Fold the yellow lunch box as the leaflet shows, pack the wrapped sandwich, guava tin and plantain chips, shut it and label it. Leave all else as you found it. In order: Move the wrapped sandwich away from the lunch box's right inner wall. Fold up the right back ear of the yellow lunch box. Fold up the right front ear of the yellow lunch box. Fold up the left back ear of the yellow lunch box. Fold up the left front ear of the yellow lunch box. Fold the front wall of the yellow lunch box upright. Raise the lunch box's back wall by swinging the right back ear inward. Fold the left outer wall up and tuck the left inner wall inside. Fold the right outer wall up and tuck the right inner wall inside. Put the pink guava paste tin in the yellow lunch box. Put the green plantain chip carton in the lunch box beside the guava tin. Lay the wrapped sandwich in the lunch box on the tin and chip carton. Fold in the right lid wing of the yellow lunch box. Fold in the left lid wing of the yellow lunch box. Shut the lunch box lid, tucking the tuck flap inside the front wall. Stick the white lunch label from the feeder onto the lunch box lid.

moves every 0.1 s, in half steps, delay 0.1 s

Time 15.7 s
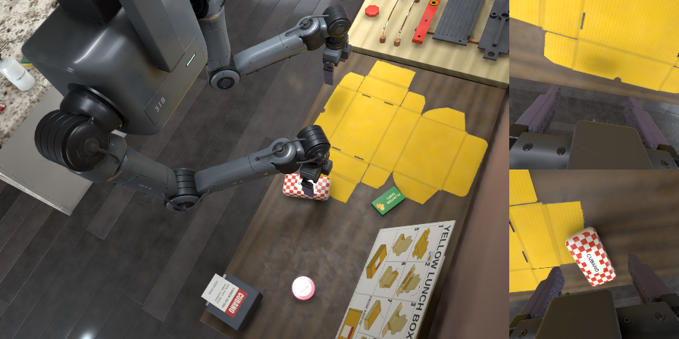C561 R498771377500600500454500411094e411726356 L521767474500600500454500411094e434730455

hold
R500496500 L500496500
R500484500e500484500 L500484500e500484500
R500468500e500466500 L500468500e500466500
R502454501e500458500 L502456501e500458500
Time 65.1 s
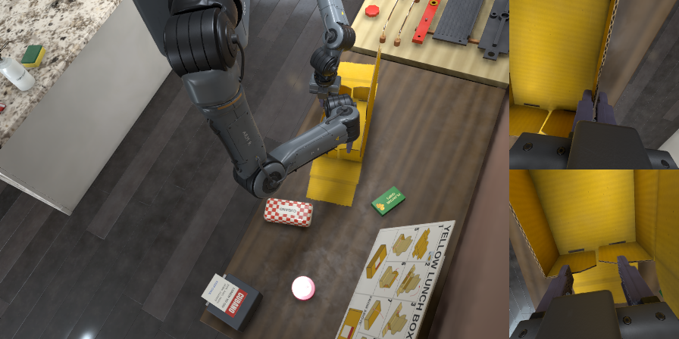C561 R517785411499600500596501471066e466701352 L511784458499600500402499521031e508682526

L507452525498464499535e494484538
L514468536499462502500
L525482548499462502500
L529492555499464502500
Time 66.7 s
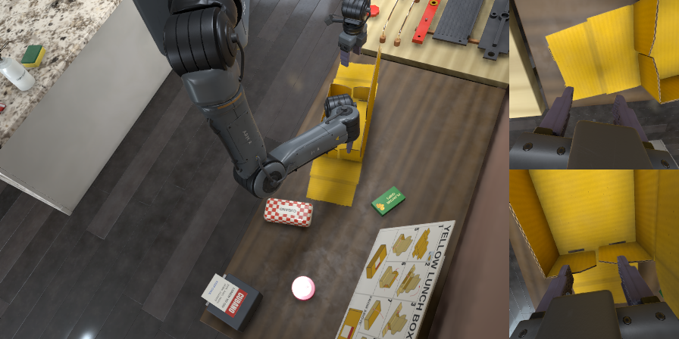C561 R517785411499600500596501471066e466701352 L539782499497600495438494422059e500671550

L531540529499464502500
L525550520500462500500
L520558517500462500500
L515556513499466502500
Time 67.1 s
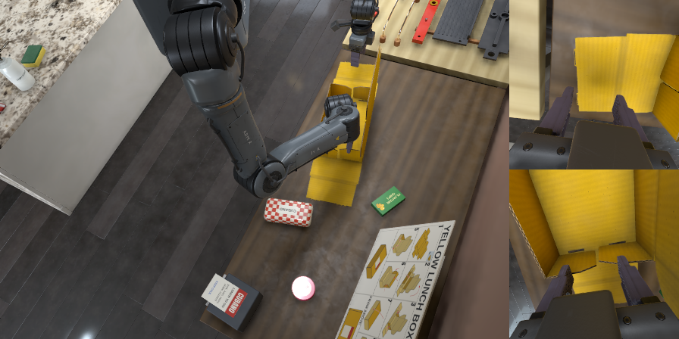C561 R517785411499600500596501471066e466701352 L545792505498600494462493408059e500676545

L510534507500480500500
hold
hold
L501500503500500500500
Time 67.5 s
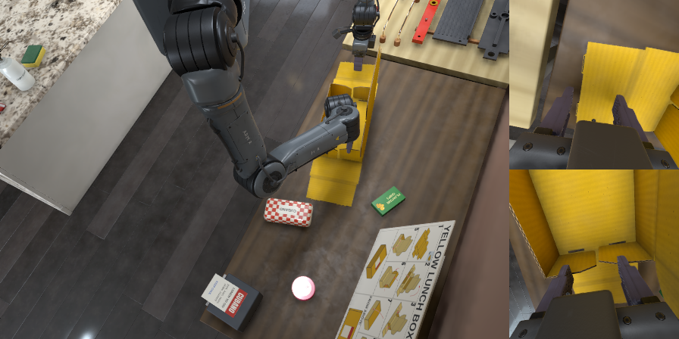C561 R517785411499600500596501471066e466701352 L546797506498600493471493405059e500678542

hold
hold
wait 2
L501500498
L503498499
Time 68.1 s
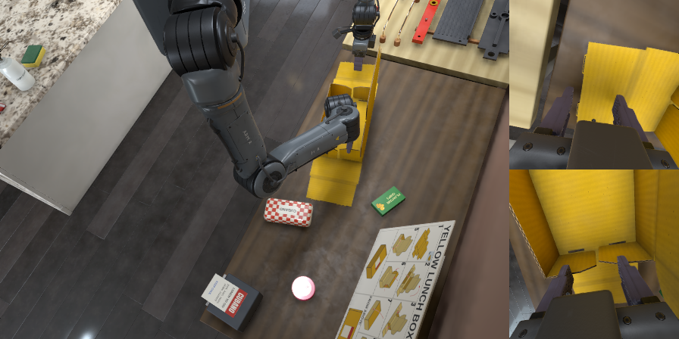C561 R517785411499600500596501471066e466701352 L546797506498600493471493405059e500679542

hold
L502500501
hold
hold
L499522497
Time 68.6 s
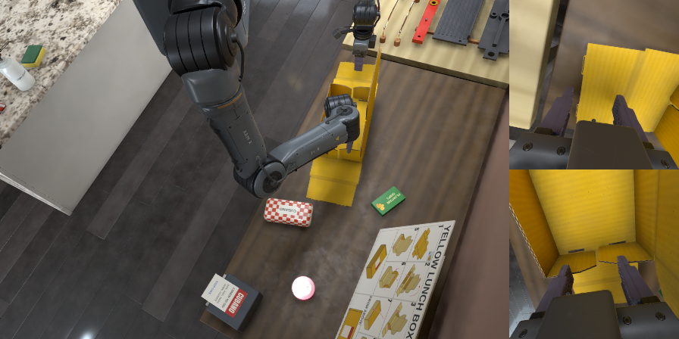C561 R517785411499600500596501471066e466701352 L547797505498600493471493405059e501679541

L495542496
L494534492
L498514493
L499504491
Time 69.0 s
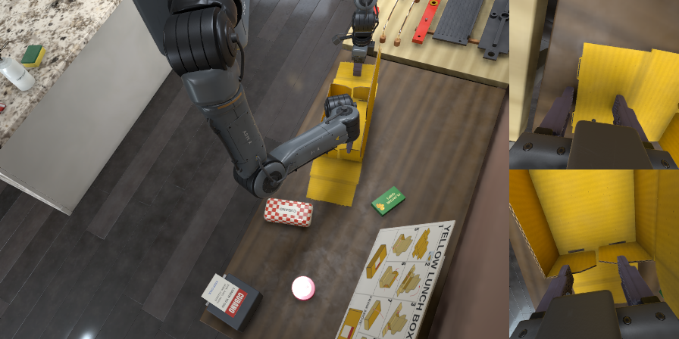C561 R517785411499600500596501470066e466701352 L546803504498600493471493405059e501682537

L495502488
hold
L498500493
L497494495
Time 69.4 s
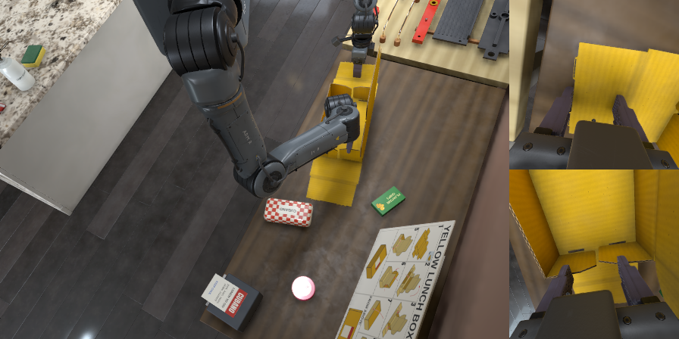C561 R517785411499600500596501470066e466701352 L546803503498600494471494404059e501682536

L497486495
L498480493
L497474491
L494468486
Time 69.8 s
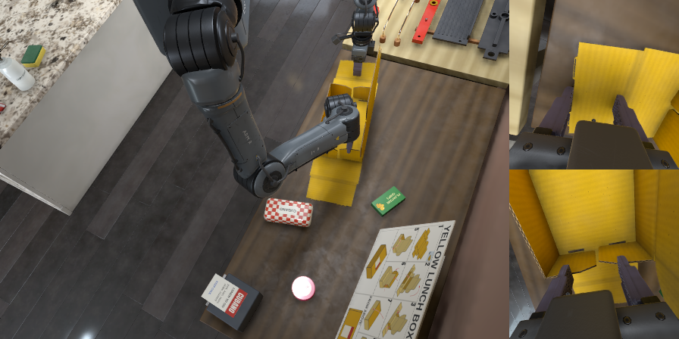C561 R517785411499600500596501470066e466701352 L545799503498600494471494404060e500680539

L492464479
L489462469e503488518
L486462458496500501500
L483462447491500503500
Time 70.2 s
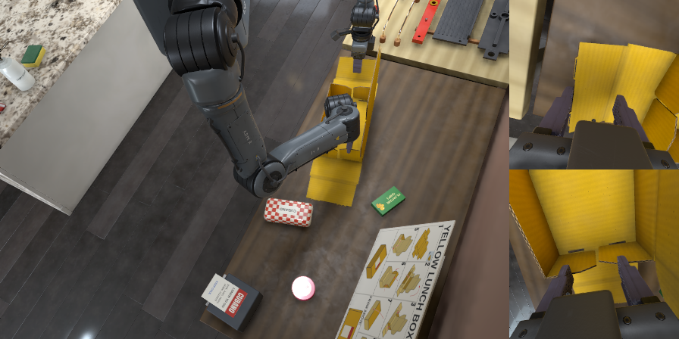C561 R517785411499600500596501471066e466701352 L544790499499600495472495404060e500678544

L477466432486500506500
L474480416479500506500
L475494421475502507500
L492500479477502505500
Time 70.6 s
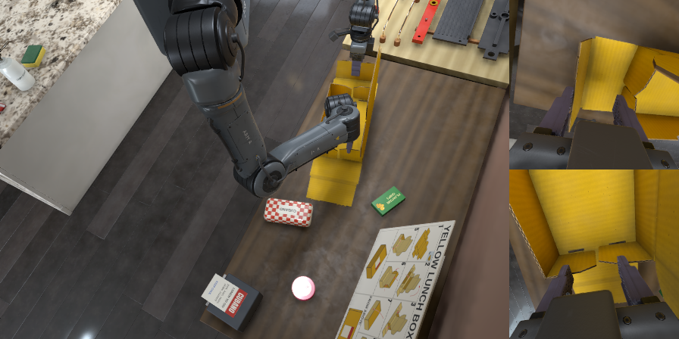C561 R517785411499600500596501471066e466701352 L540783484495598483472482406059e499678543

L515504551486500504500
L529518593489500503500
L528534584489502503500
L515562547491500503500
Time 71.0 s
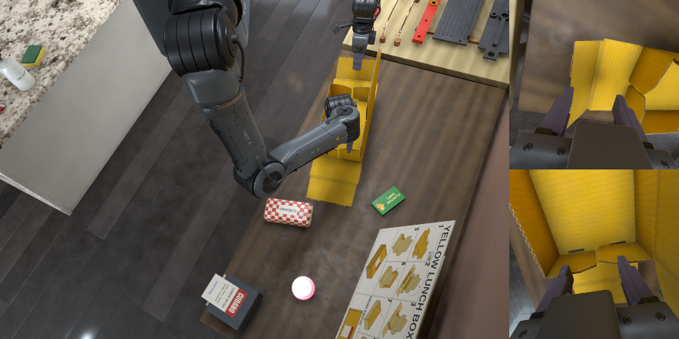C561 R517785411499600500596501471066e466701352 L545787500493597477472475407059e499676547

L500578500
L485546460501500498500
L481502440508500496500e497508489
L481488435519500493500
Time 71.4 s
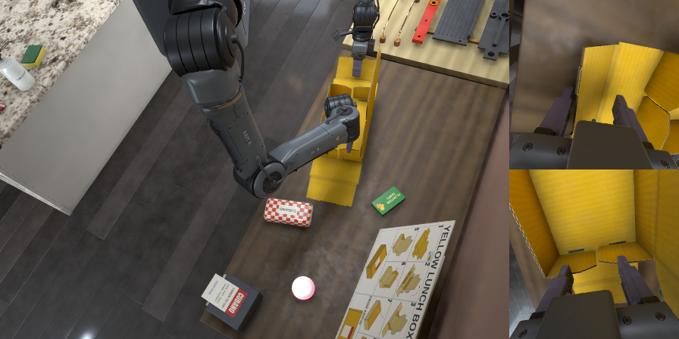C561 R517785411499600500596501471066e466701352 L543797494493597476472475407059e499681540

L481494435526500491500
L484490457518500495500
L495478482509500499500
L496464486
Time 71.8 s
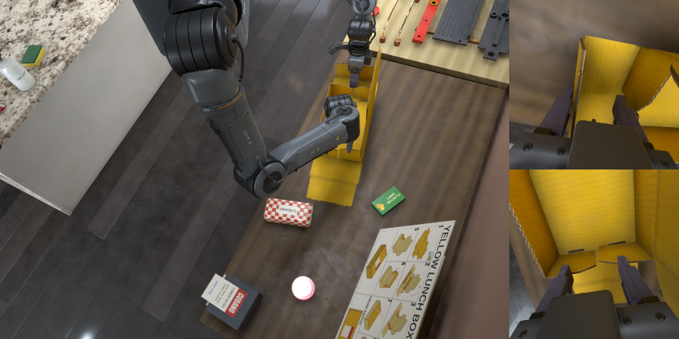C561 R517785411499600500596501471066e466701351 L540794485497599490472489405059e500682537

L493454475
L488450465496500501500
L487454456493500502500
L483464447493500502500
